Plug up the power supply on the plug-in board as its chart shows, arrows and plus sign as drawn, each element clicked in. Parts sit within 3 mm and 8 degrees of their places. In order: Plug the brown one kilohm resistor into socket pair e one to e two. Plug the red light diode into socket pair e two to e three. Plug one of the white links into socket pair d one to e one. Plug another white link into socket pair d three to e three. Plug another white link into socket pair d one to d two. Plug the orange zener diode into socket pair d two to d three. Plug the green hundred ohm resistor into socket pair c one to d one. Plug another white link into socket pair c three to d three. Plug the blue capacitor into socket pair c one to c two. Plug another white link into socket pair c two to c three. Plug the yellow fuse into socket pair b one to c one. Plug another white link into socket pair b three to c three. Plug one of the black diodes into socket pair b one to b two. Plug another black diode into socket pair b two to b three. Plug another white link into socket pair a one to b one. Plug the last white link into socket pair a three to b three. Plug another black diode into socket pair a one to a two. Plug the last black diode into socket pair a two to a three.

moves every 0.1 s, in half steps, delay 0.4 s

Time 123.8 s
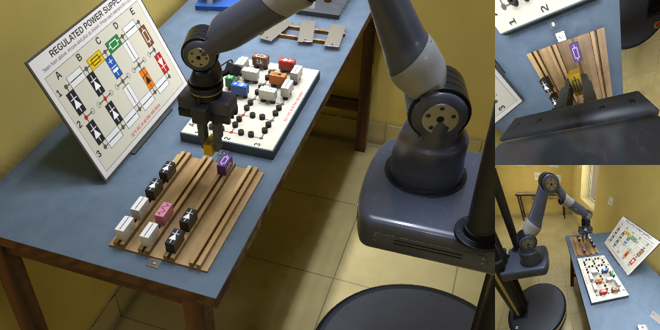C539 R467708520500600500593500463019e533596513

R505498613
R504500612
R505500613
R505500613
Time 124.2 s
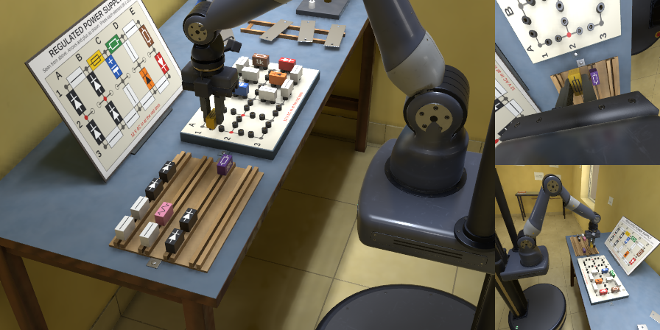C539 R468707542500600500593500463019e532598523

R505504605
R503512594
R503530569
R503546544
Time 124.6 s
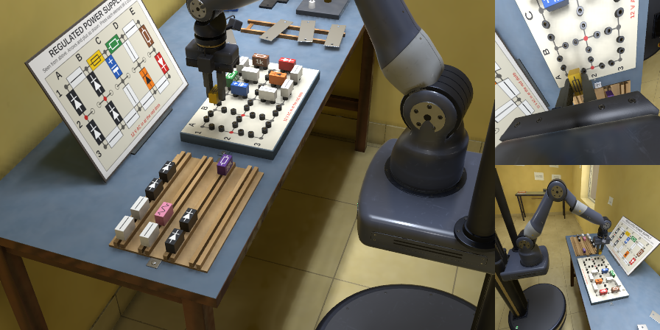C539 R468707570500600500593500463019e530602535

R502544520
R502532508
R503516501
R502504499
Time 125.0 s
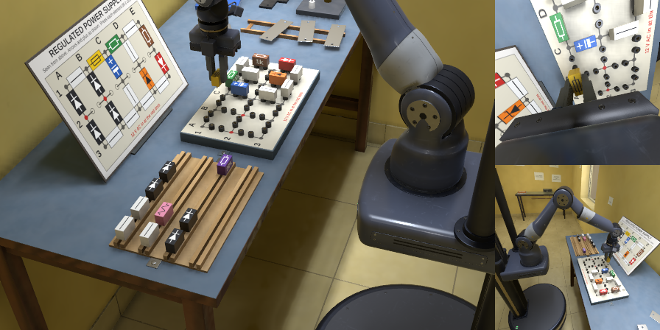C539 R468709588500600500593500463019e527610546

hold
hold
R501508497
R500516496
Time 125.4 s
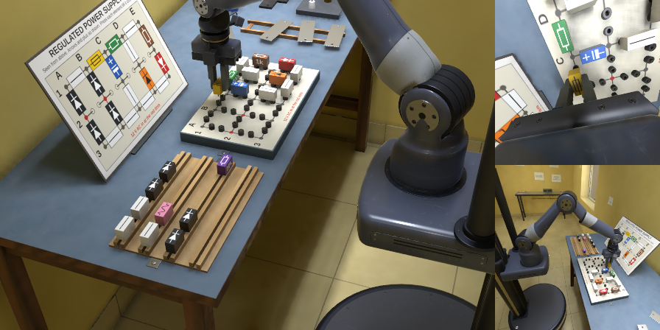C539 R468718593500600500593500463019e525613549

R500522496
R502522499
R502528499
R502532499
R502526499
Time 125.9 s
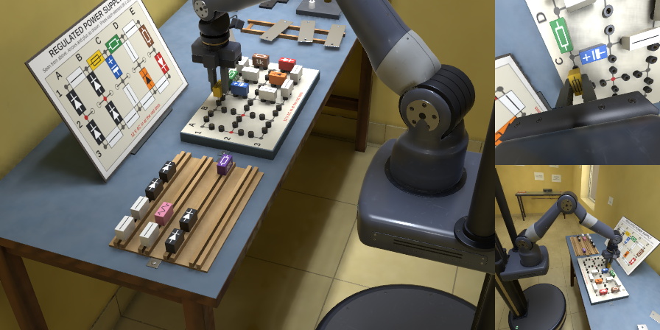C539 R468720592500600500593500463019e524614549

R502524499
R502510499
R502494499
R502492499
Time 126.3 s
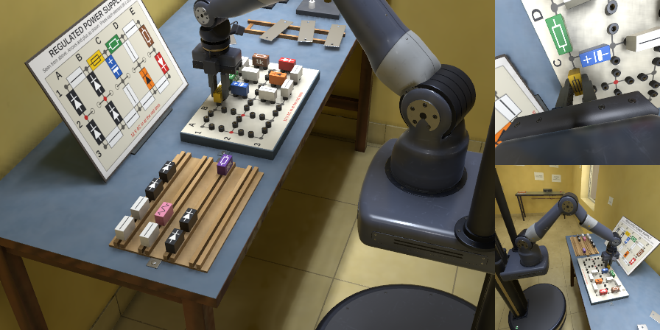C539 R468723592500600501593500463019e523616550

hold
hold
R502492499500500500510
hold
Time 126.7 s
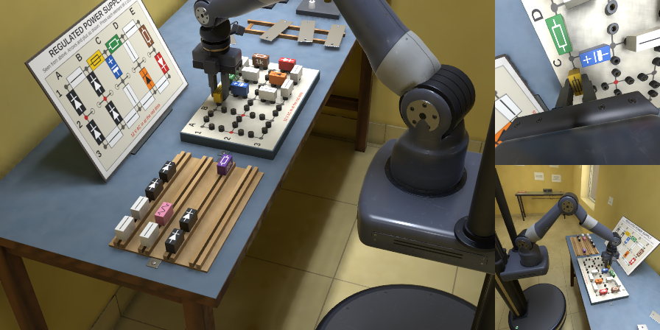C539 R468723592500600501593501463019e524615549

hold
R502500499
R502494499499500498507
R502482499
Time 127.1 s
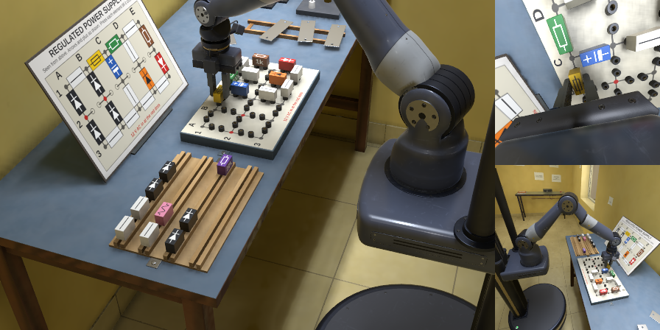C539 R468722592499600501593501463028e524615549

R500466496
R499448489
R494444476
R486456458
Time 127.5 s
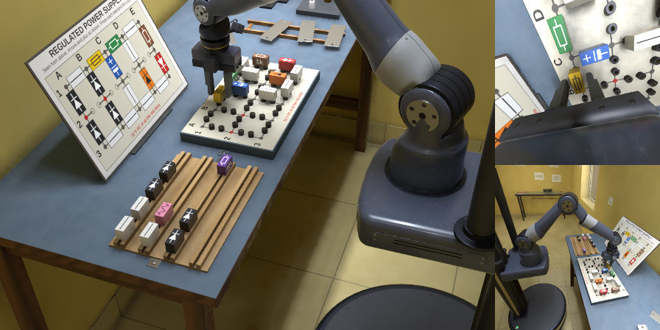C539 R468721592500600500593500463036e524615549

R476474436
R469490419
R464498408
R462500402
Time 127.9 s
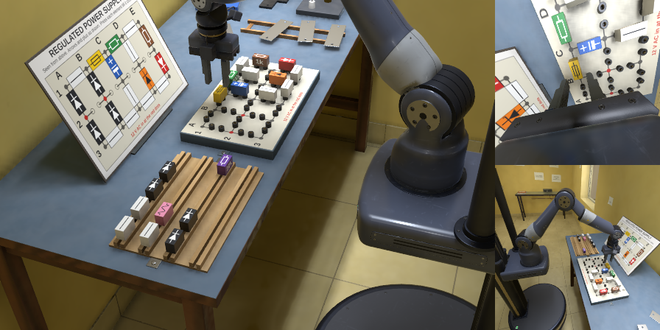C539 R467711589500600500593500463036e526611546

R462498402
R461498400
R461498400
R462498402
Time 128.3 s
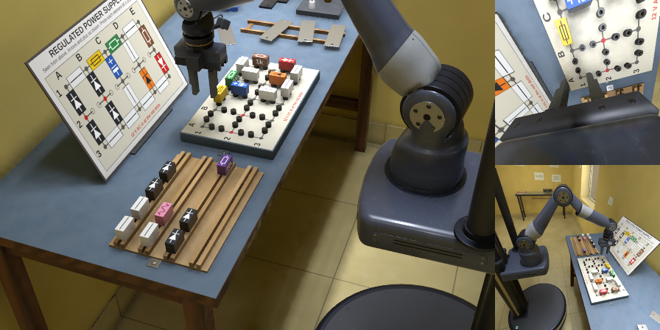C539 R460709571500600500593500463036e524608537

R463498404
R463500404
R461500400499500503500
R462498402
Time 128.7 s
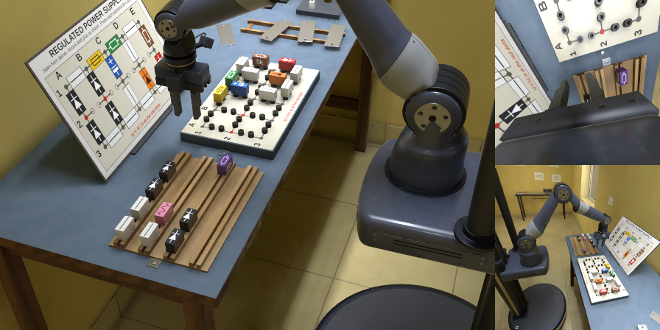C539 R452709552500600500593500463036e521607527

R462498402
R463500404
R463502406
R463510406
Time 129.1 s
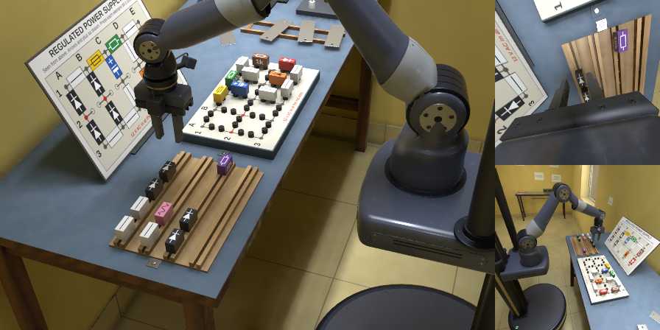C539 R444709530500600500593500463036e517608518

R470522421
R478536439
R487538464
R496532484
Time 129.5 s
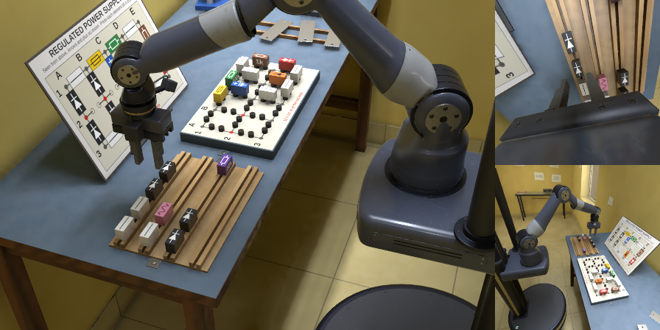C539 R435710506500600500593500463036e511612508

R500518496
hold
R501500502
hold
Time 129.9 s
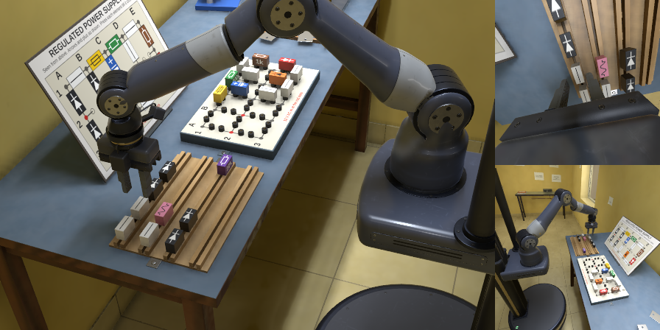C539 R430717495500600500593500463036e506619501

hold
hold
hold
R504496503
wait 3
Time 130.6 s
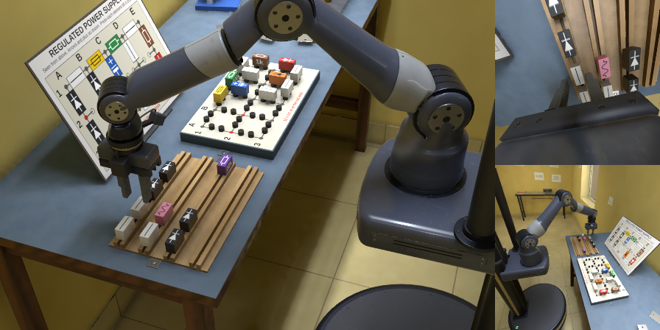C539 R430719494500600500593500463036e505621501

R503506501
R503516501
R504530500
R504538500500500500492
R503532501
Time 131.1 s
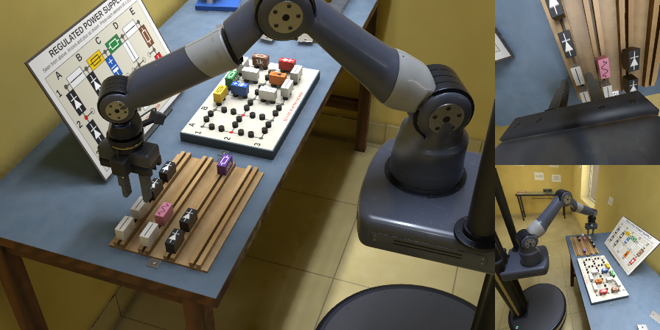C539 R430719495500600500593500463036e505620501

R503520501
R504510503
hold
hold
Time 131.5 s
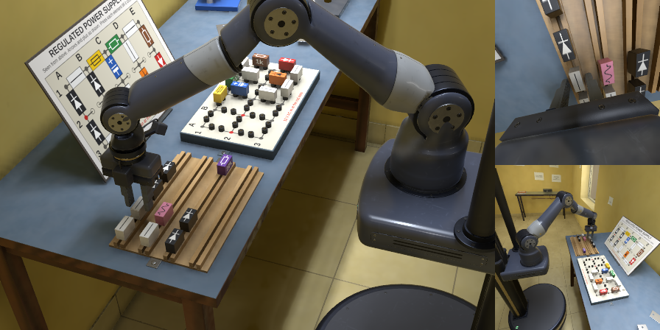C539 R430726494500600500593500463029e503623501

R503496501500500500482
hold
hold
hold
R503496501
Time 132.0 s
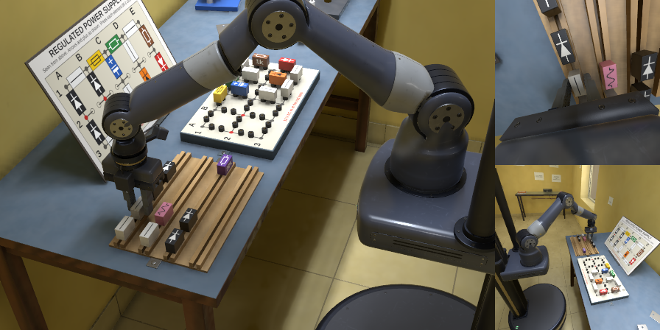C539 R430728495500600500593500463028e502624501

R503486501
R503472501
R504448503
R506428506
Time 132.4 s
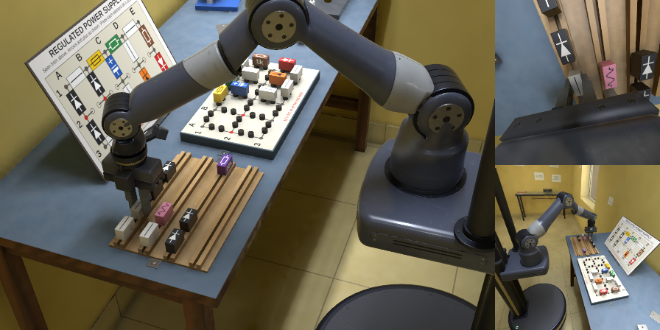C539 R430728495500600500593500463019e502624501

R516418516
R527426529
R543450545
R555474559
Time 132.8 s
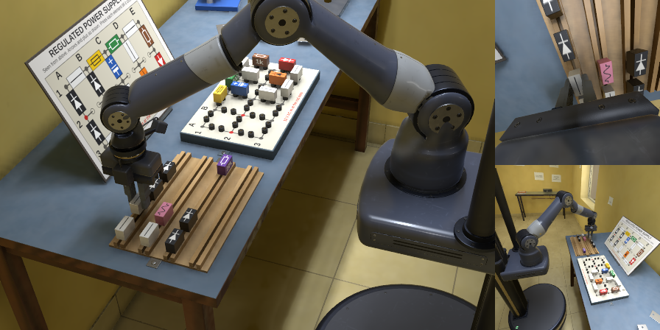C539 R430723495500600500593500463019e504621501

R565490574
R572498582
R576498584
R577498583
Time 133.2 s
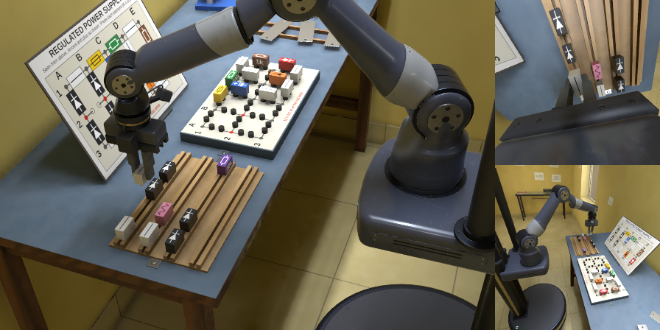C539 R435708500500600500593500463019e512612504

R576498581
R576498584
R576498584
R576500584
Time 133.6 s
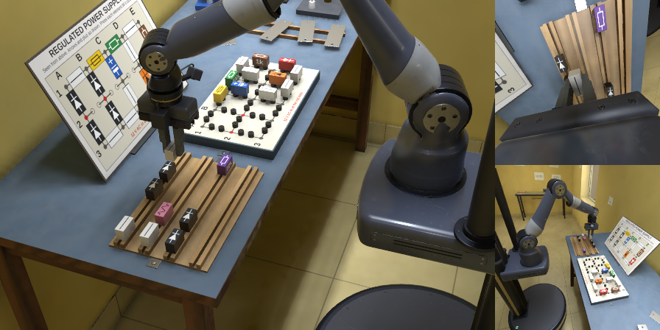C539 R450707517499600500593500463019e522603512

R576500584
R575498582
R575498582
R575498582
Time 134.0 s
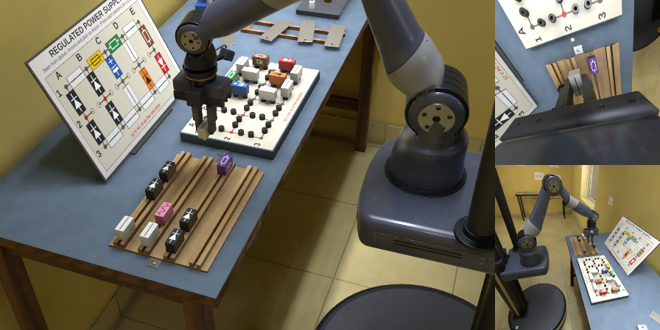C539 R466707535499600500593500463019e532597519

R575498582
R574500581
R566506575
R559516566
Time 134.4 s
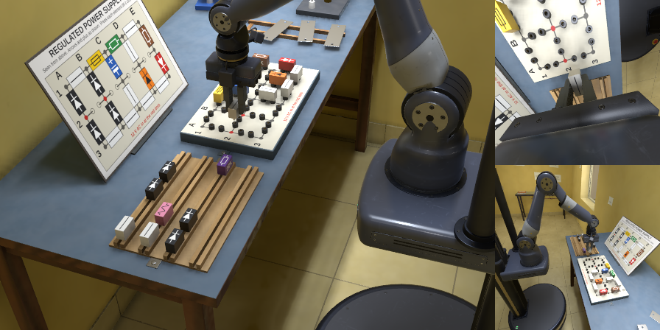C539 R482707553499600500593501463019e541594525

R545534549
R528546530
R515544515
R505530504
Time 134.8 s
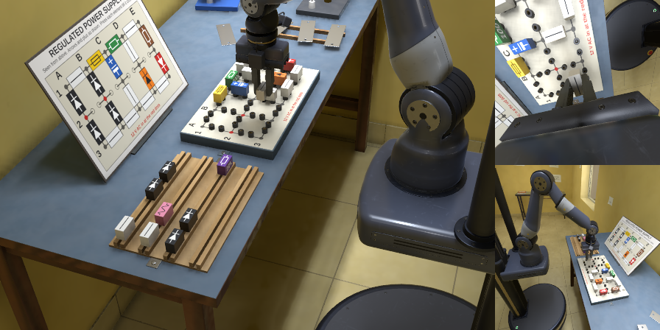C539 R497707571499600500593501463019e547593531

R502516499
hold
hold
R500498500
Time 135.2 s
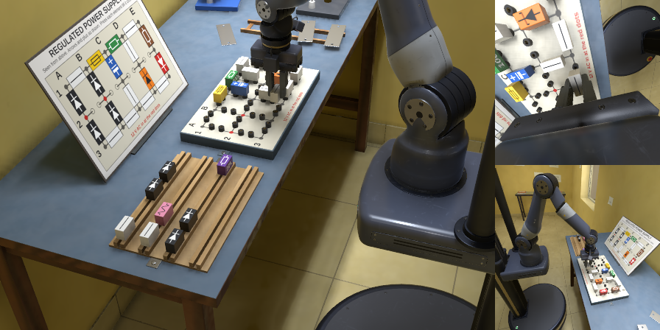C539 R503715579500600500593500463019e546596538

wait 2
R500500500
R499500498
R499500498
hold
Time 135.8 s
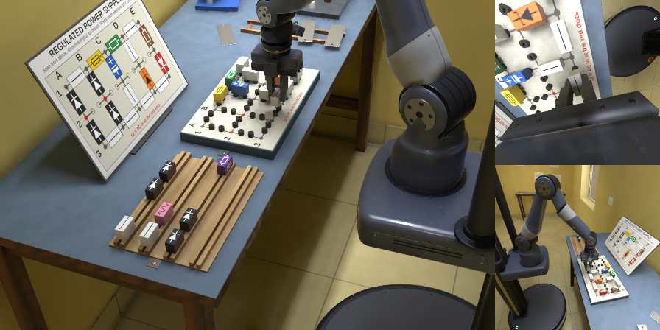C539 R504718579500600500593501463019e545596539

hold
R501506502
R501514502
R503520501
R502522499
R500528500
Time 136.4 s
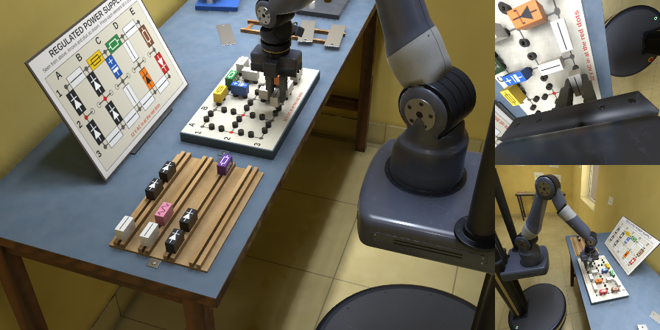C539 R503718579500600501593501463019e544597539

R500530500
R500528500
R500526500
R500512500
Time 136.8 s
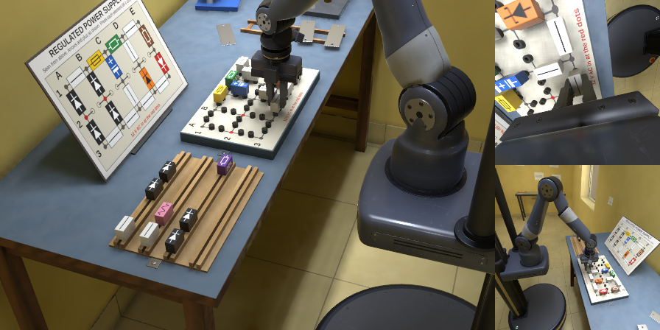C539 R503723579500600500593500463019e543598541

R500496500
R500494500
hold
R500492500
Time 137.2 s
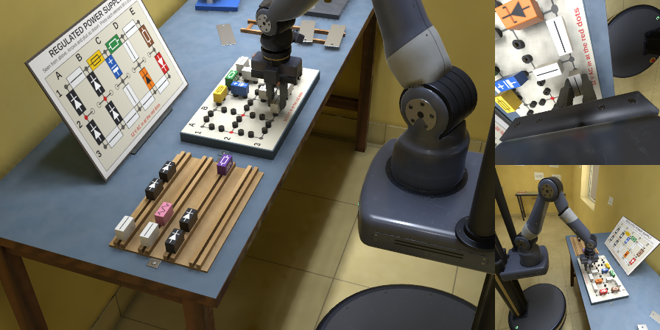C539 R503723579500600501593501463019e542599542

hold
R500492500500500500510
hold
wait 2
R502500499498500501507
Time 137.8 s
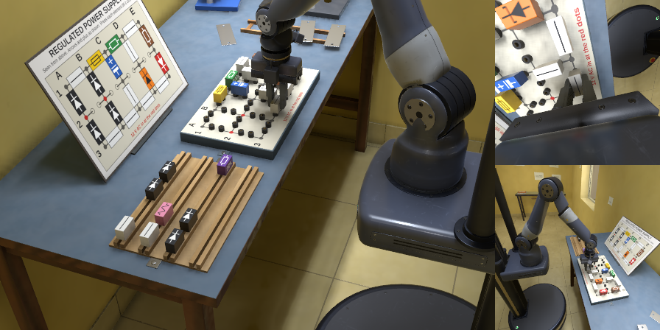C539 R503723579500600501593500463019e542599541

R502490499
R502478499
R497458495
R489446488
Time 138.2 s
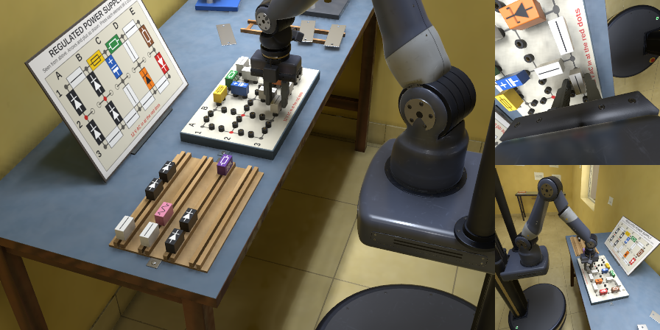C539 R503722579500600501593501463029e543598541

R474452473
R458468461
R439484447
R426496436
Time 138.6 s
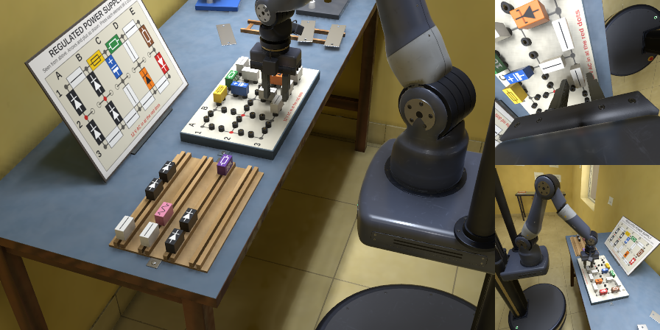C539 R503715578499600500593501463036e545596539

R421500431
R423500430500500500500
R422500429
R420500429
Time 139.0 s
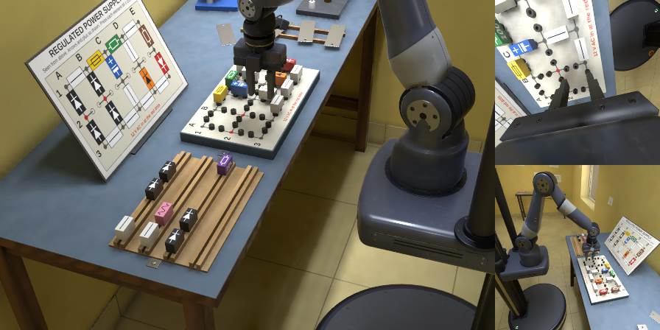C539 R494709570499600500593501463036e545594532

R421498431
R421498431
R420500429
R423502430
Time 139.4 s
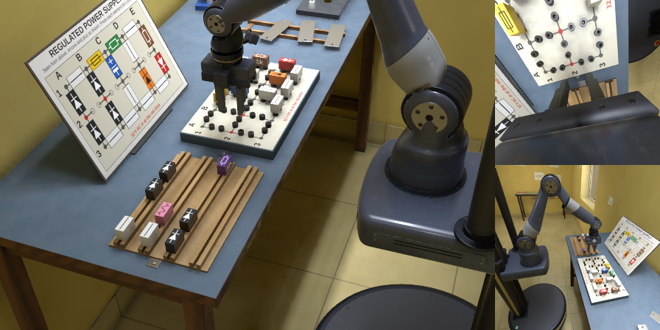C539 R475710553500600500593500463036e536597527

R424506432
R428514435
R443530449
R460542465
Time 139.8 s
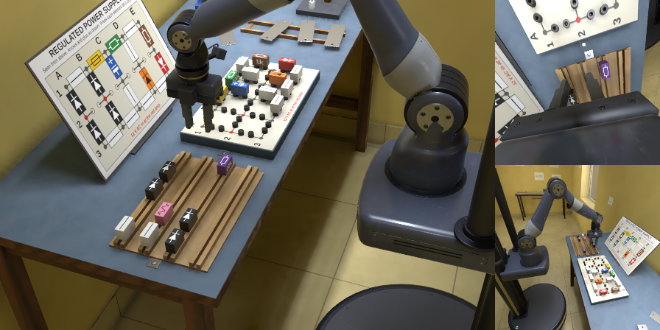C539 R457710538500600500593500463036e526601521

R481538481
R494526494
R500512500
hold
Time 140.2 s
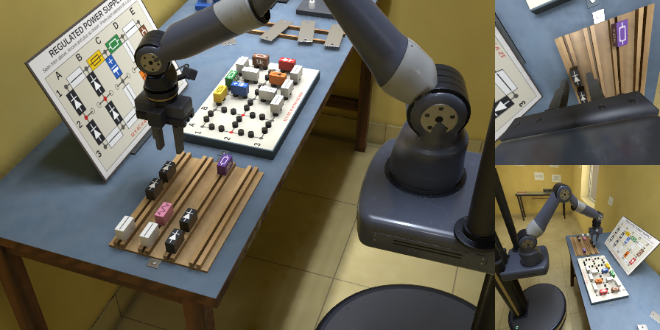C539 R444713526500600500593500463036e515609516

hold
hold
hold
R505498502
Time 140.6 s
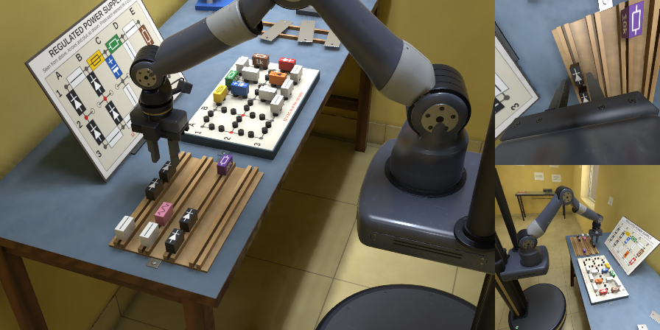C539 R441720523500600500593500463036e511613515

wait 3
R503514501
R501532502500500500492
R501540502
R501536502
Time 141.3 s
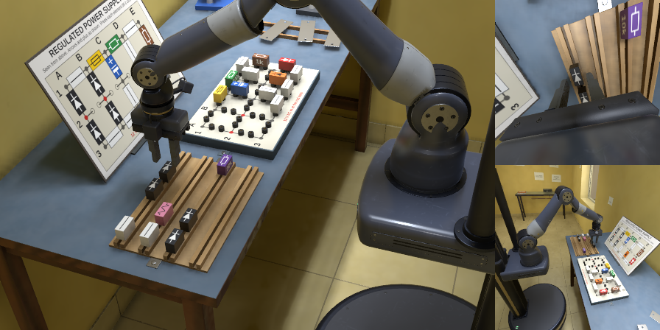C539 R442720523500600500593500463036e511613515

R503520501
R503506501
hold
R503498501500500500482
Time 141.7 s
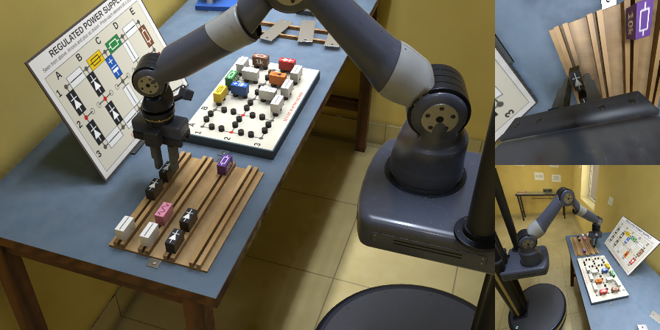C539 R442725523500600500593500463028e509616516

hold
hold
hold
R503496501
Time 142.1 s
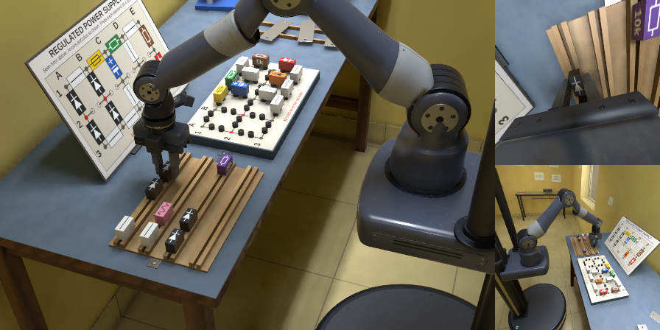C539 R442728524500600500593500463028e508617516

R503488501
R503474501
R503450501500498500500
R505430504500496500500
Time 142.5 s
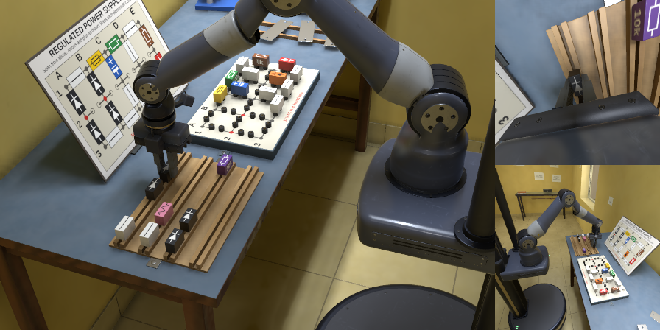C539 R442728524500600500593500463019e508617516

R510422515500488500500
R517426527500480500500
R523446538500472500500
R528470544500466500500
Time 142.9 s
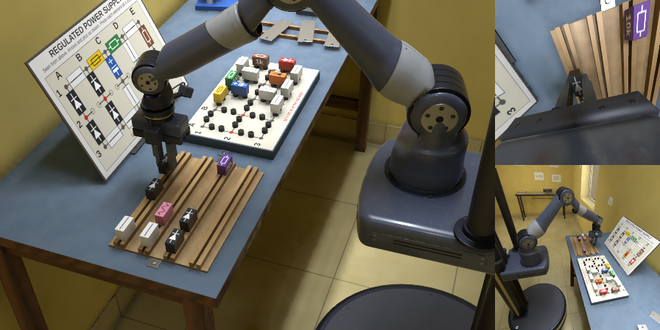C539 R442723524500600500593500464019e510614516

R530488547500464500500
R529496545500464500500
R528498546500462500500
R530498547502462499500
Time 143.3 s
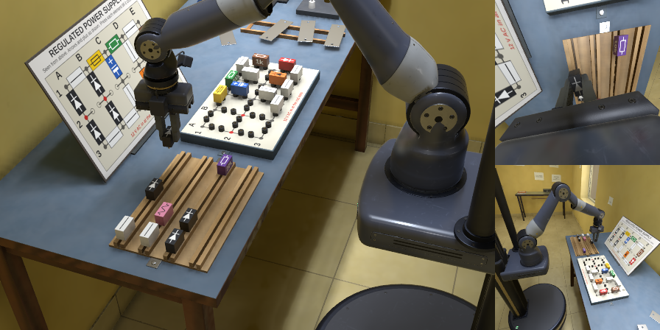C539 R445708529500600500597500477019e517607517

R530500547502464499500
R529500548499464498500
R528498546500462500500
R528498546500462500500
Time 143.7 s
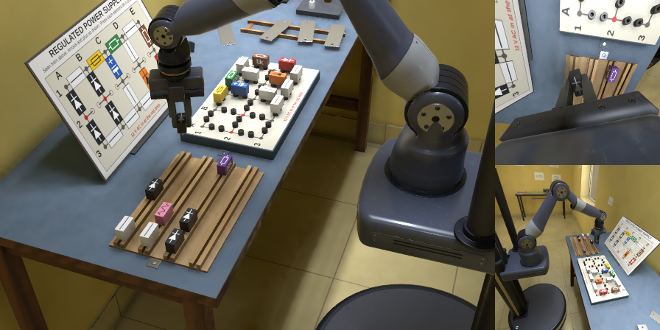C539 R451707540499600500600501508019e522605521

R529498545500464500500
R529498545500464500500
R529498545500464500500
R529498545500462500500
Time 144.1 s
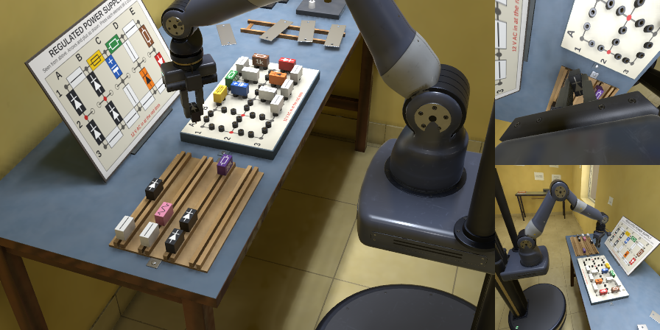C539 R457707550500600500593500536019e524603526

R529500548500462500500
R529498548502464499500
R528498546502464499500
R528500544500462500500
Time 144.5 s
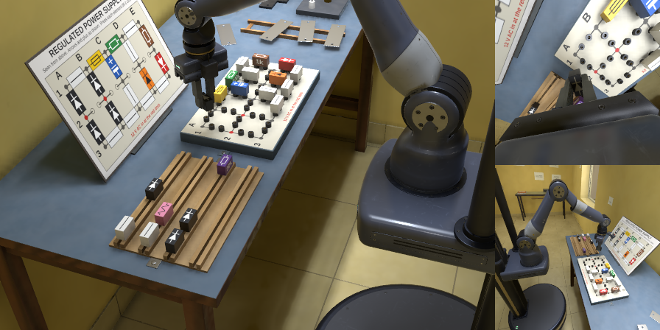C539 R462707559500600500582500557019e527602530

R529508545500462500500
R528518544500464500500
R522534536500472500500
R516544525500480500500
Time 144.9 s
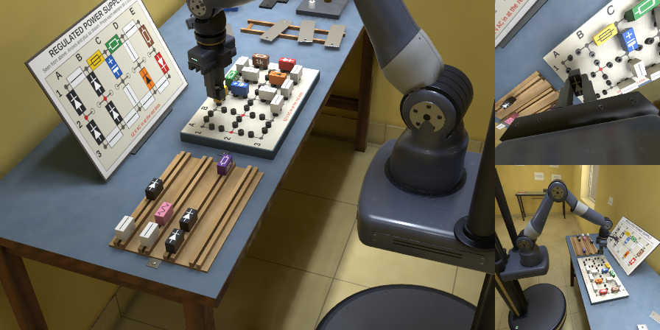C539 R468707571500600500561500579019e530602534

R510540515500488500500
R506528506
R501514502
R502504499
